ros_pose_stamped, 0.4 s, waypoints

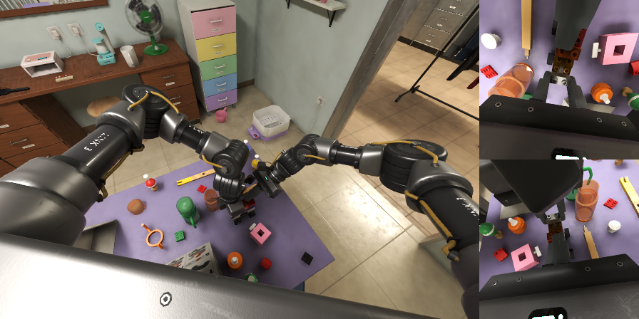R 429 31 115, -46 64 -62, 81 59 0, 0. L 381 84 92, 0 0 -100, -81 -58 0, 31. Base. Camera 123 12 751, 60 10 -80, 16 -99 0
right_pose: {position: {x: 0.4292, y: 0.0308, z: 0.1154}, orientation: {x: -0.409, y: -0.802, z: -0.199, w: 0.386}}
right_gripper: {position: 0.0000}
left_pose: {position: {x: 0.3806, y: 0.0839, z: 0.0923}, orientation: {x: -0.889, y: 0.458, z: 0.001, w: 0.001}}
left_gripper: {position: 0.0312}
base: {forward: 0.0000, left: 0.0000, turn_left: 0.000}

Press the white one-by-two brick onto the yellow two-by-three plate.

right_pose: {position: {x: 0.4293, y: 0.0308, z: 0.1148}, orientation: {x: -0.410, y: -0.802, z: -0.199, w: 0.386}}
right_gripper: {position: 0.0002}
left_pose: {position: {x: 0.3806, y: 0.0841, z: 0.0913}, orientation: {x: -0.889, y: 0.458, z: 0.001, w: 0.001}}
left_gripper: {position: 0.0462}
base: {forward: 0.0000, left: 0.0000, turn_left: -0.001}
